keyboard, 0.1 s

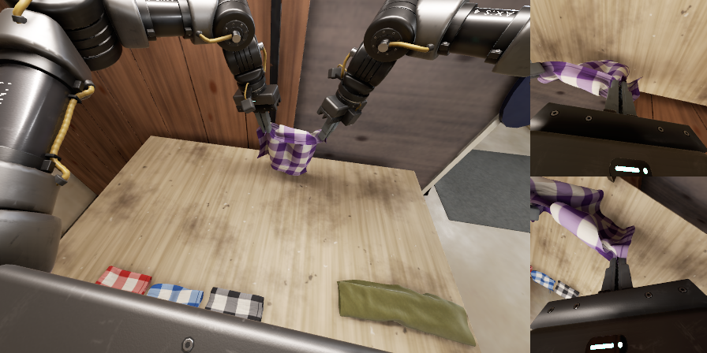R 169 366 457, -22 97 10, 84 14 53, 2. L 4 366 488, 26 97 3, -92 23 32, 3. Base. Camera 1447, 0 77 64, 100 0 0

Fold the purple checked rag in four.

R> a2 f7 s8 x2 L> a2 f7 s9 x3
